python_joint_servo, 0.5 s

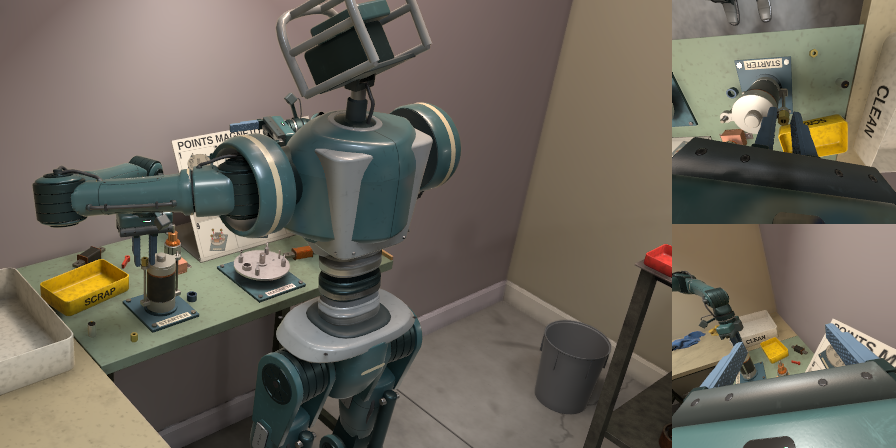R joints 27 11 2 94 90 -79 120, 527 -99 1145, 27 96 -7, 96 -27 6, 110. L joints 77 58 -96 117 -104 78 -136, 388 238 969, 0 0 -100, 27 96 0, 20. Torso joints 508. Base. Camera -1000 974 1891, 65 -61 -46, -64 -76 11
right.servo_j([0.466, 0.197, 0.030, 1.648, 1.563, -1.387, 2.087])
right.gripper.move(0.110)
left.servo_j([1.349, 1.019, -1.670, 2.036, -1.810, 1.366, -2.369])
left.gripper.move(0.020)
torso.move(0.508)
base.move(0.000, 0.000, 0.000)

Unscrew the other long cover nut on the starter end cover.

left.servo_j([1.346, 1.021, -1.667, 2.036, -1.809, 1.365, -2.343])
left.gripper.move(0.000)
